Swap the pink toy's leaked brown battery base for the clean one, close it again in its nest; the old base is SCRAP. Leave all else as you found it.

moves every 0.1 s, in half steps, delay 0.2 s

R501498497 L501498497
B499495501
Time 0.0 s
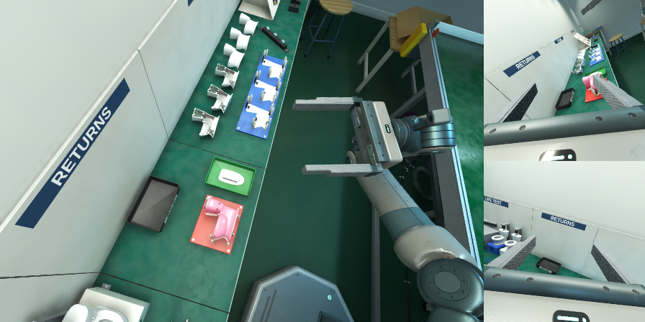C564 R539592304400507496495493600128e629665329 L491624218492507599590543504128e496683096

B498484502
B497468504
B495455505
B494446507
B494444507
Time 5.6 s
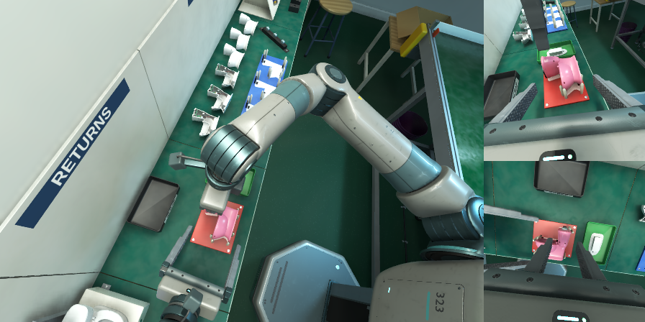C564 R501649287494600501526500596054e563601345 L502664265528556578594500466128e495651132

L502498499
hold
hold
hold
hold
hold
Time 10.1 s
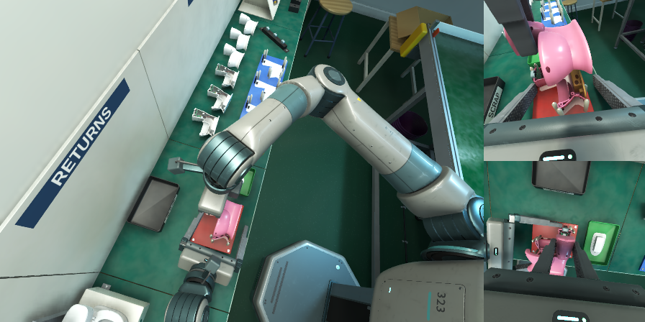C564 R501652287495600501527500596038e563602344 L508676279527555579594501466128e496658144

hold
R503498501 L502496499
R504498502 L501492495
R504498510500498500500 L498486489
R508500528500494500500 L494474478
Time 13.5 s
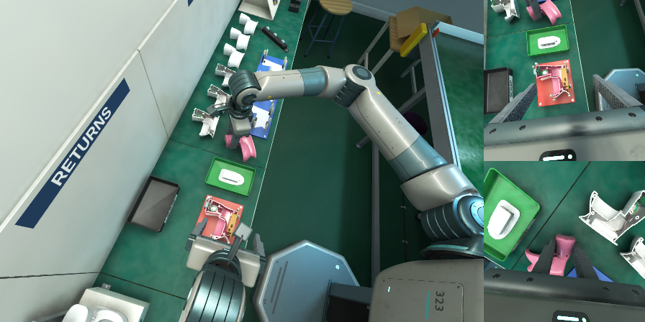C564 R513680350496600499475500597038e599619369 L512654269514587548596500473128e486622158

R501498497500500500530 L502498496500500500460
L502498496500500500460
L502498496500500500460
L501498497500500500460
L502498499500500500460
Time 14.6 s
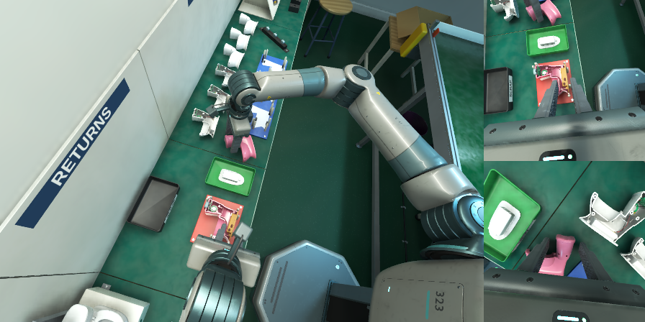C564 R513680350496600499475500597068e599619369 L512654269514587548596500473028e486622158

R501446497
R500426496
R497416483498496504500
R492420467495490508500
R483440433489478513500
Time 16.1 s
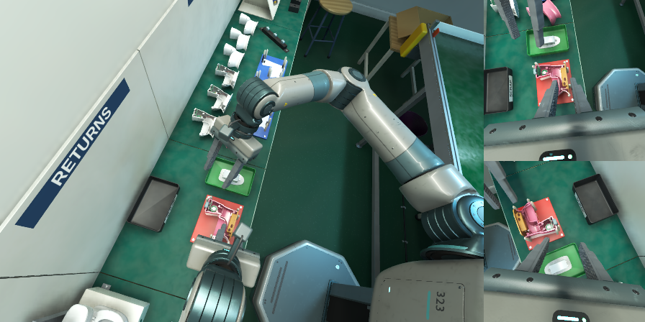C564 R499657300469586459425505566068e591623365 L512654269514587548596500473028e486622158

R487536437488482515500 L508536521
R496548470495490508500 L507540524
R500546488498496504500 L509540523e502520515
R502538496 L507536519
R502530499e504512500 L507528515
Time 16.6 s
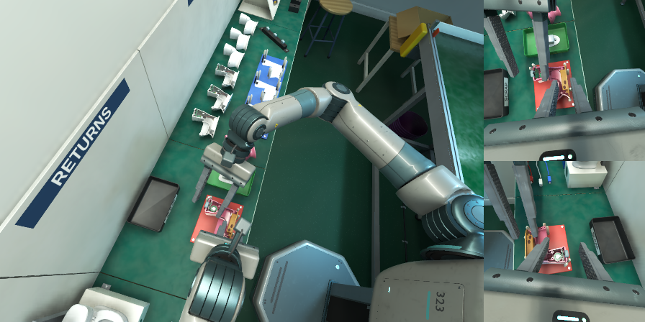C564 R495662284468577445414500551068e588631363 L513660272514587548596500473028e486626161

R502528499 L505518509
R502530499 L503510505
R502536499
R502538499
R502538499
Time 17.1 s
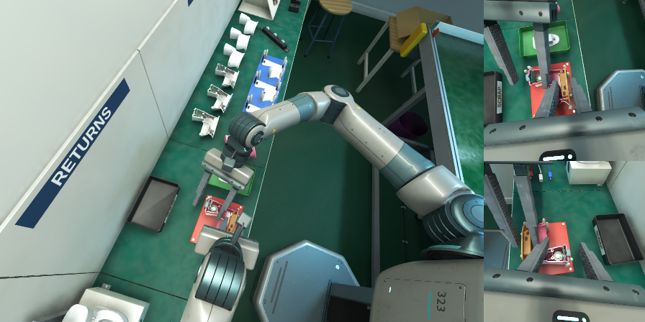C564 R495668284467576444414500551067e590634363 L514666276514587548596500473028e487629163

hold
hold
hold
hold
hold
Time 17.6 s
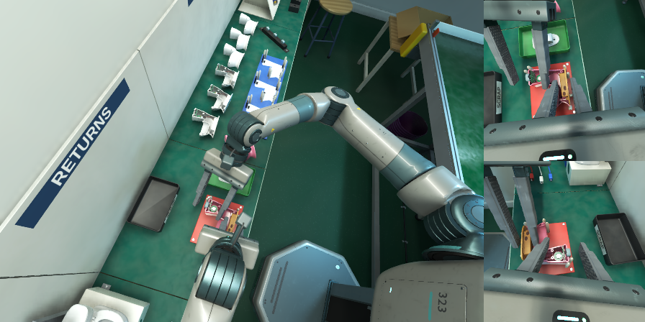C564 R495668284468574441414503551067e590635363 L514667276514587548596500473028e487629163

hold
L497498499
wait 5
L500500500500500500472
hold
hold
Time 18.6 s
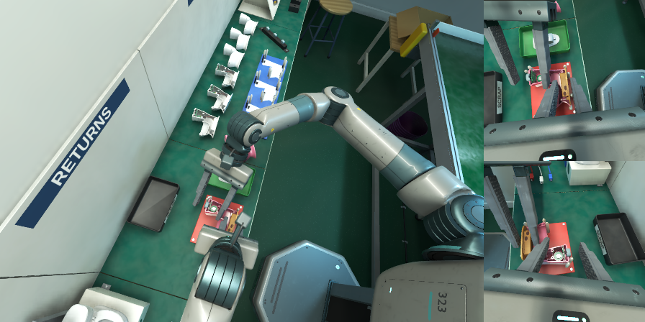C564 R495668284468574441414503551067e590635363 L514667276514587548596500473028e487629163

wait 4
L499498498
L499494498
L499488498
L499480498
L500470500
L500472500
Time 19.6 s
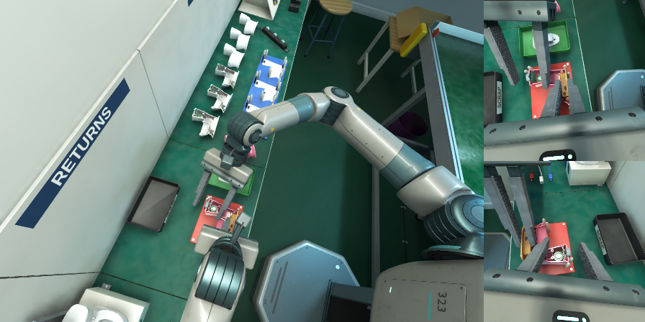C564 R495668284468574441414503551068e590635363 L514666276514587548596500473015e487629163

R502534499 L500472500
R502528499 L499470498
R502512499 L499460498
R501494497 L499452498
R501466497 L500454500
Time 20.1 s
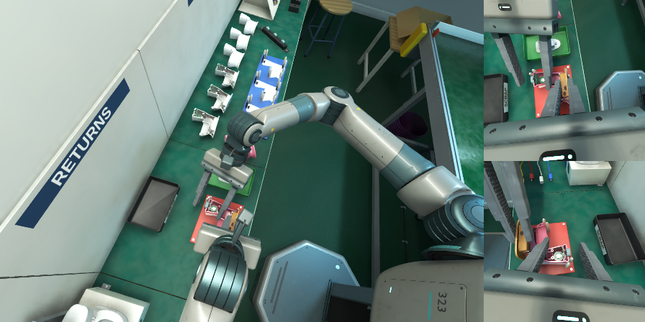C564 R495668284468575442414503551067e590635363 L514659276514587548596500473015e486624164

R501442497 L502464499
R502432499 L503476498
R503444498
R502468499
hold
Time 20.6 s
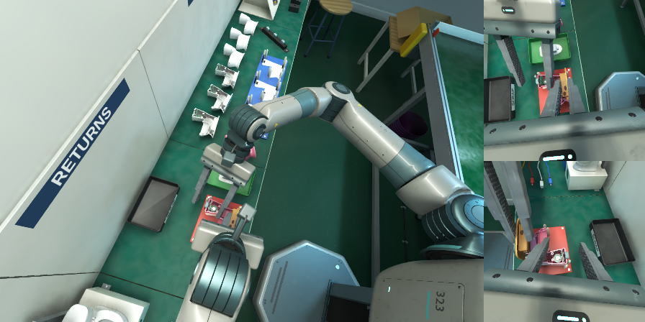C564 R495659284467576444414500551068e588630363 L514652276514587548596500473015e486620165

hold
hold
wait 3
L502502496
R502502499
hold
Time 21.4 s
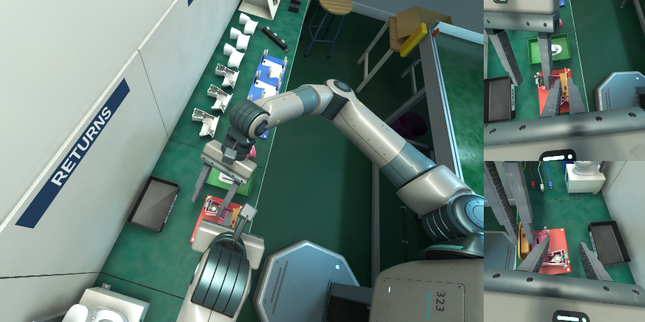C564 R495657284467576445414500551068e588628363 L514652276514587548596500473015e486619165

hold
R502498496
hold
R503498501500500500512
R506496510502498499500
R516494526503494498500 L496498500501500502500
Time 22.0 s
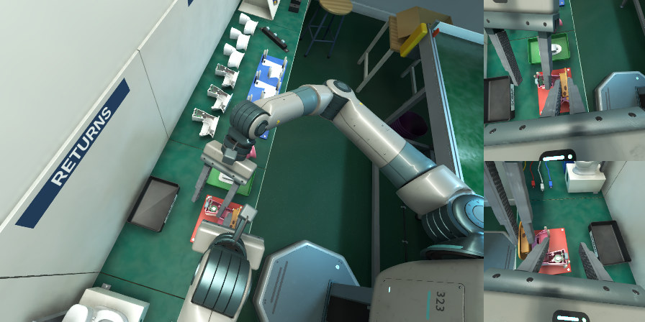C564 R495657284467576445414500551068e588629363 L514652276514587548596500473015e486620165

R529490551506490499500 L475498506504500510500
R541488575508486498500 L450498514506500517500
R554484600510480496500 L416498523510500531500
R562484612511476495500 L389498533513500541500
R563484614511476495500 L366498537514500550500
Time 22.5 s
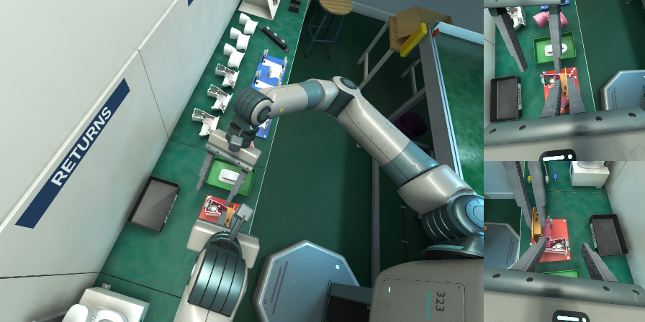C564 R501656294472579445411499545080e592627365 L509652277508586550596507473015e486619165

R559490607511478495500e539474518 L356498541516498553500
R549506587510482494500e529482513 L350496542517498555500
R536522562509486495500e518500506 L352496541517498555500
R520538532505490497500e507516500 L366502537514500550500
R509548511e504518500 L385512530513500544500
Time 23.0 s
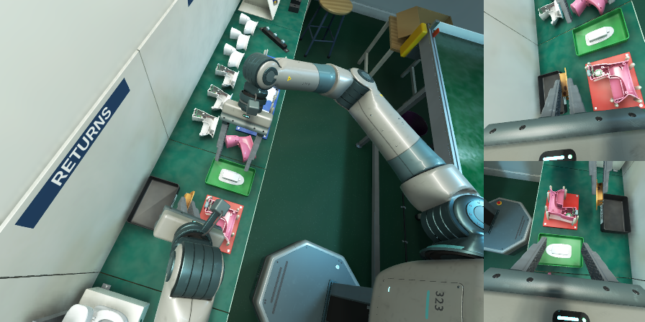C564 R512655317483584448405499530080e603623370 L479652286478578559587543475015e486620165

R503544498e502516499 L419528521510500531500
R500528493e496514498 L449536512508500521500
R500514493 L475534506505500511500
L491528501
hold
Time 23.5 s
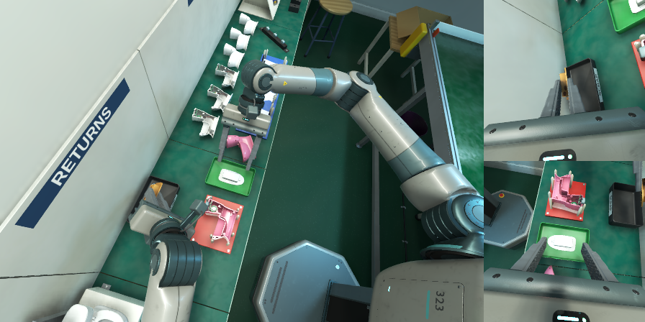C564 R514663320486584448404500527080e605626371 L458657292459565564572566479015e486625165

hold
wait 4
R501496497
hold
hold
hold
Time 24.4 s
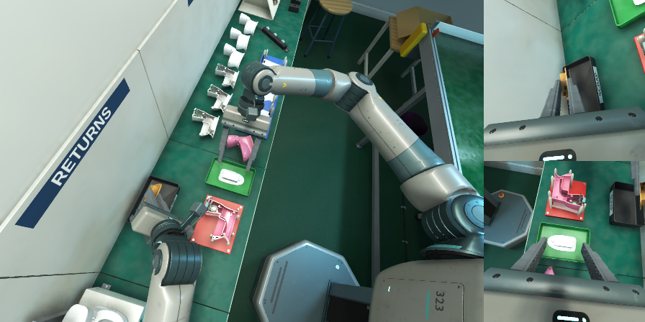C564 R514664320486585449404500527080e605626371 L458660293458564564572567479015e487628165

R500508493 L502506496
R499520491 L502518496
R498540485 L501536497
R496554482 L501548497
R496556479 L502550499
R497550483 L501544497
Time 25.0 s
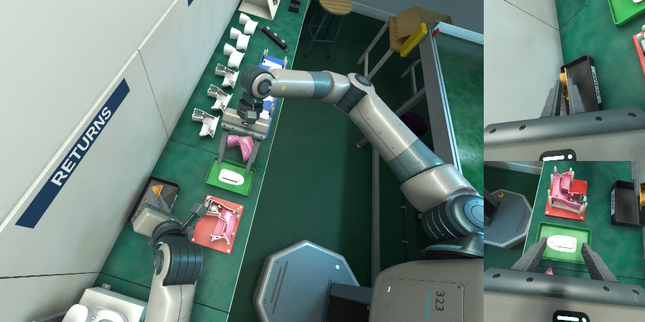C564 R514668318486585449404500527080e605629370 L458664292458565564572567479015e487631165

R499532487 L501530497
R499520491 L501518497
hold
R501502497
hold
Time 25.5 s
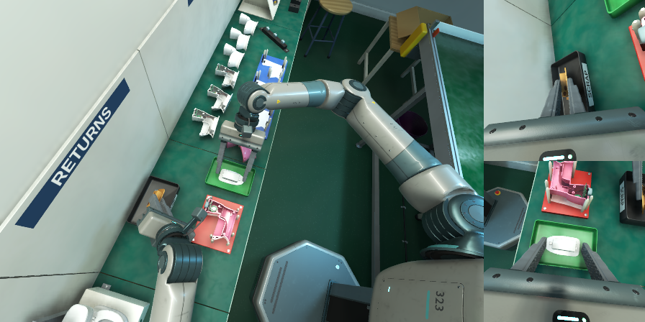C564 R513677315486585449404500527080e604633369 L458672292458564564572567479015e488636164

hold
hold
R501498497500500500460 L501498497500500500519
R501498497500500500460
R501498497500500500460
R501498497502500499490
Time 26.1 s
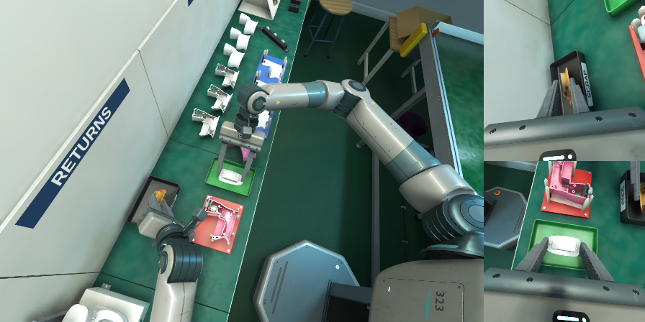C564 R513677315486585449404500527053e604633369 L458672292458565564572567479034e488636164

R502498496502500499490
R502498496500500500490 L502496496
L506492494
R502496499 L509484488e498488492
R502492499 L514474480
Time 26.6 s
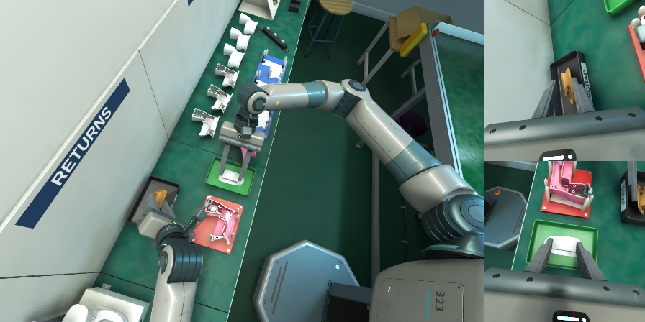C564 R513677315486585449404500527053e604633369 L458672292458565564572567479034e488636164

R501482497 L517456473
R501468497 L522440468
R500450496501504497500 L526416465498500501500
R498438492500508496500 L532400464498502504500
R492436484496518490500 L548396464492510510500
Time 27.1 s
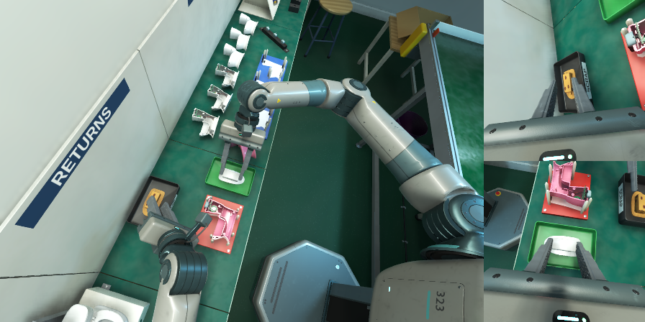C564 R513674315486585449404500527053e604632369 L461664288458564564572567480034e487632161

R485442476492530484500 L567400464483516515500
R479454466488542477500e477488493 L588414463473524526500e497404502
R476462461486552473500e471480492 L607426465466532533500
R474468457486558469500 L619436465459536537500
R472468454486560469500 L622440465457538538500
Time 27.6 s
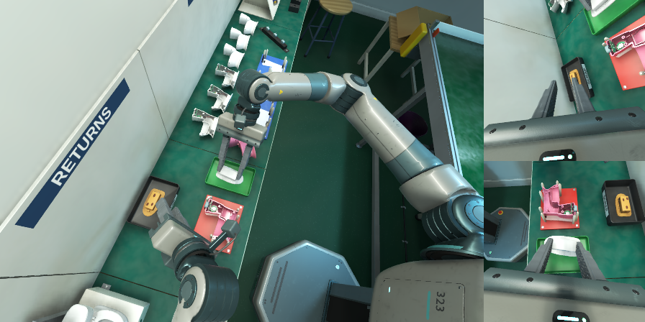C564 R510662311485584448412513546053e600627369 L474643280457566561561571465034e486616157

R472470454485562467500 L612450469461536536500
R470470455483562468500 L598460476464532534500
R470472455483562468500 L570480488472524527500
R470472455485562467500 L542496500480518517500
R471472457485562467500 L516510507489510509500
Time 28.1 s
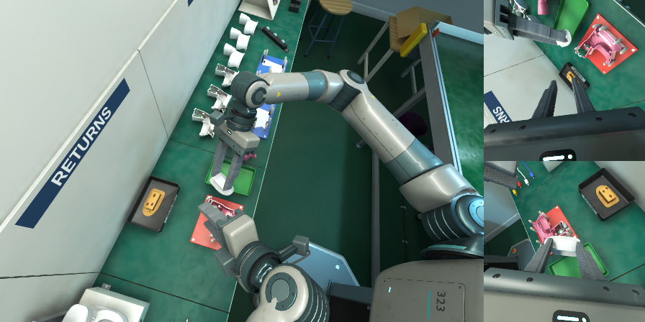C564 R504656302481582446447538576053e595622367 L498632274453571553527569433034e488594164

R470470455485562467500 L500512507
R471470457485560467500 L496510505
R471470457485560467500
R471470457485562467500
R472472458486560469500
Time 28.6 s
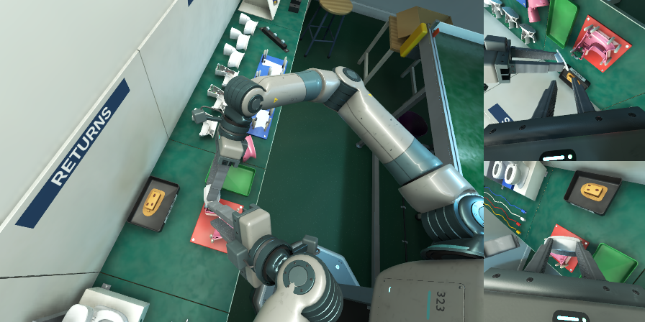C564 R497650292476581446497555584053e588618364 L500634276452571551519565427034e489590169

R475474459485556472500e470468481 Le499504498
R479476466487548475500
R486484473491534482500
R492488484495522489500
R496494490497512495500
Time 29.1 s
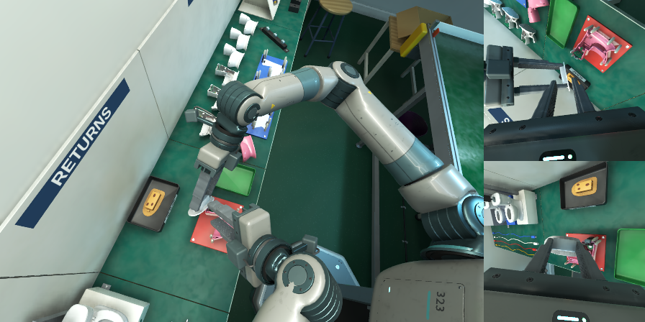C564 R491645284472581449543558569053e582611360 L500634276452571551519565427034e489591169

hold
R501498497
hold
hold
L495508503
L489518509
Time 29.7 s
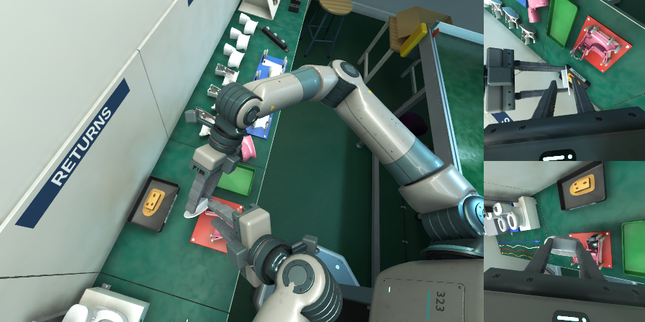C564 R490644283471581449550558565053e580610359 L500634276452571551519565427034e489591169

L479532520
L472540527
L471542529
L473538526
L483526518
